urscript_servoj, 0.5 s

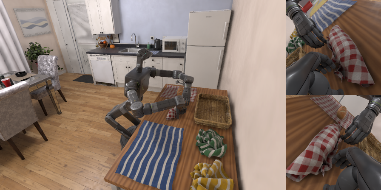R joints 92 58 -72 85 118 -83 -62, 512 -276 895, 0 0 -100, 1 100 0, 54, tips 15 12 124, 21 81 125, 4 81 125, -12 82 122, -27 84 109. L joints 94 13 -75 78 99 -70 -30, 520 -78 895, 1 0 -100, 1 100 0, 54, tips 15 -12 125, 21 -82 125, 4 -81 125, -12 -82 122, -27 -84 110. Torso joints 185. Base. Camera 674 -1342 1674, -36 80 -48, 92 38 -6
servoj([1.5998, 1.0078, -1.2617, 1.4765, 2.0528, -1.4555, -1.0882]) # right
rq_move(111) # right
set_thumb([0.015, 0.012, 0.124]) # right
set_index([0.021, 0.081, 0.125]) # right
set_middle([0.004, 0.081, 0.125]) # right
set_ring([-0.012, 0.082, 0.122]) # right
set_little([-0.027, 0.084, 0.109]) # right
servoj([1.6342, 0.2348, -1.3031, 1.3531, 1.7263, -1.2157, -0.5200]) # left
rq_move(110) # left
set_thumb([0.015, -0.012, 0.125]) # left
set_index([0.021, -0.082, 0.125]) # left
set_middle([0.004, -0.081, 0.125]) # left
set_ring([-0.012, -0.082, 0.122]) # left
set_little([-0.027, -0.084, 0.110]) # left
set_torso([0.185])
set_base([0.000, 0.000, 0.0000])

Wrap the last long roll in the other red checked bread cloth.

servoj([1.6946, 0.9363, -1.2220, 1.4051, 2.0601, -1.5562, -1.0199]) # right
rq_move(110) # right
servoj([1.7112, 0.2451, -1.2382, 1.3013, 1.7853, -1.3198, -0.5418]) # left
set_thumb([0.015, -0.012, 0.124]) # left
set_base([0.000, 0.000, 0.0003])
